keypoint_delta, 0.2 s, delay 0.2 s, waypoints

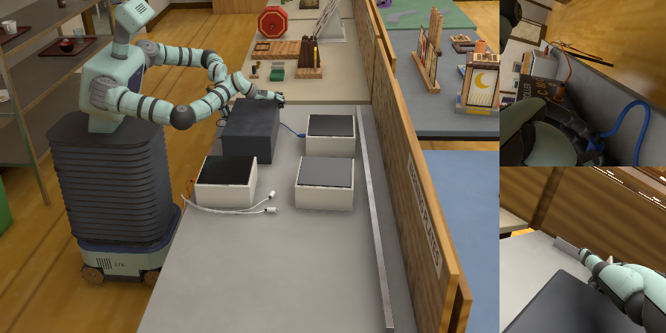R 50 844 1860, 28 92 26, 95 -24 -20, 0, tips 54 81 67, 19 67 87, 4 68 92. L -130 887 1879, 43 90 -9, 19 1 98, 8, tips 16 -30 103, 22 -52 106, 4 -50 105. Base. Camera 934, -3 51 86, 100 6 0

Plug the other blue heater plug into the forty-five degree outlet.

R498500501502499500502499500t500500500i499492497m501502501 L500500501501501505499501496t501501500i500499500m500499500 B499501500
